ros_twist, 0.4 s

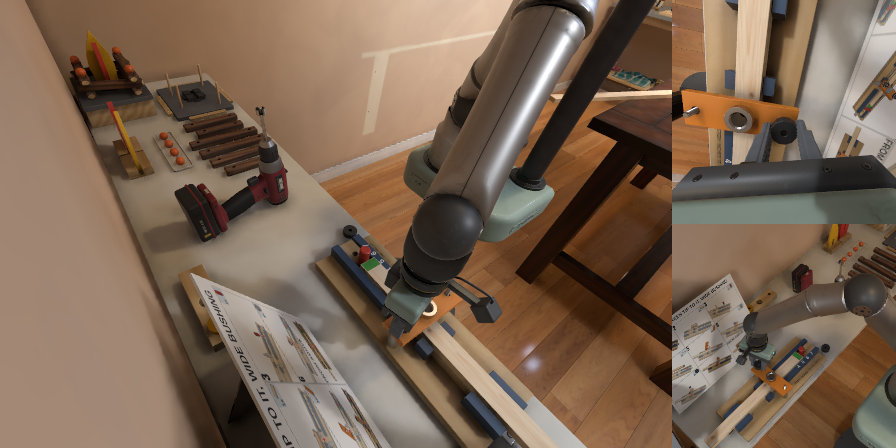R 487 255 97, 0 0 -100, 97 25 0, 31. Base. Camera 767 381 588, -46 -52 -71, -80 60 8

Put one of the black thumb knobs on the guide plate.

twist: {linear: {x: 0.000, y: 0.000, z: -0.001}, angular: {x: 0.00, y: 0.00, z: -2.08}}
gripper: {position: 0.023}
cmd_vel: {linear: {x: 0.000, y: 0.000}, angular: {z: 0.000}}
